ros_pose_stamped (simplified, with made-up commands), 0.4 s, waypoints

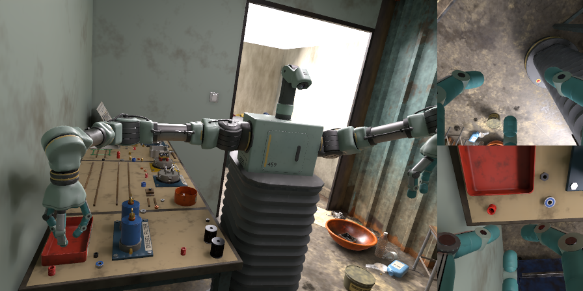R 367 -669 117, 0 1 -100, 38 92 1, 30, tips 0 -23 146, 20 12 146, -20 12 147. L 495 215 343, 0 0 -100, 0 -100 0, 75, tips 0 52 147, 37 -21 147, -37 -21 147. Base. Camera 1013 -432 550, -95 18 -24, 15 98 13
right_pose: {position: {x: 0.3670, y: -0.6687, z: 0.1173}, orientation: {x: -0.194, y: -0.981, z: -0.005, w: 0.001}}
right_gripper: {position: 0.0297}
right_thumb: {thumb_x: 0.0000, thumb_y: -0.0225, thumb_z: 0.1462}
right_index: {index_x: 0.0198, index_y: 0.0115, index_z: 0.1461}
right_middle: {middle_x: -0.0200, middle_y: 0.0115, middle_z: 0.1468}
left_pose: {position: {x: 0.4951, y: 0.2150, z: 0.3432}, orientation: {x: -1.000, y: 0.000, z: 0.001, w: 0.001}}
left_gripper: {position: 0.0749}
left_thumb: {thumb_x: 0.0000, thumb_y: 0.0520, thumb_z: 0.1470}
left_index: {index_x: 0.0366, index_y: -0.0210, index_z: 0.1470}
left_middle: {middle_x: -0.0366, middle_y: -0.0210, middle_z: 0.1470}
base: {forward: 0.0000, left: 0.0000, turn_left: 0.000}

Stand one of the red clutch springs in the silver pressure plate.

right_pose: {position: {x: 0.3662, y: -0.7047, z: 0.0626}, orientation: {x: -0.209, y: -0.978, z: -0.001, w: -0.001}}
right_gripper: {position: 0.0299}
right_thumb: {thumb_x: 0.0000, thumb_y: -0.0228, thumb_z: 0.1463}
right_index: {index_x: 0.0201, index_y: 0.0118, index_z: 0.1462}
right_middle: {middle_x: -0.0202, middle_y: 0.0116, middle_z: 0.1469}
left_pose: {position: {x: 0.4952, y: 0.2152, z: 0.3432}, orientation: {x: -1.000, y: 0.000, z: 0.000, w: 0.001}}
left_gripper: {position: 0.0413}
left_thumb: {thumb_x: 0.0000, thumb_y: 0.0342, thumb_z: 0.1470}
left_index: {index_x: 0.0225, index_y: -0.0133, index_z: 0.1470}
left_middle: {middle_x: -0.0225, middle_y: -0.0133, middle_z: 0.1470}
base: {forward: -0.0001, left: 0.0000, turn_left: 0.000}
